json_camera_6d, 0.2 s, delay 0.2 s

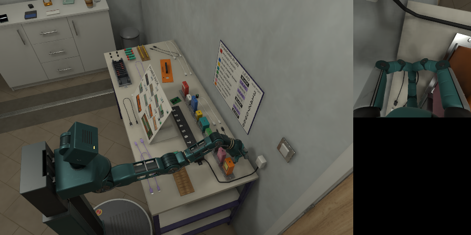R 350 225 1446, 36 57 74, -93 29 23, 0, tips 0 -5 138, 7 4 137, -6 4 138. Base. Camera 1298, 1 -64 -77
{"arm": {"position": [0.350, 0.225, 1.446], "rotation": [0.086, 0.767, -0.636, -0.928, 0.294, 0.230], "gripper": 0.000, "thumb": [0.000, -0.005, 0.138], "index": [0.007, 0.004, 0.137], "middle": [-0.006, 0.004, 0.138]}, "base": [0.000, 0.000, 0.000]}

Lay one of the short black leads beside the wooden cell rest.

{"arm": {"position": [0.350, 0.223, 1.443], "rotation": [0.086, 0.767, -0.636, -0.928, 0.295, 0.230], "gripper": 0.016, "thumb": [0.000, 0.014, 0.121], "index": [-0.015, -0.009, 0.114], "middle": [0.017, -0.009, 0.113]}, "base": [0.000, 0.000, 0.000]}
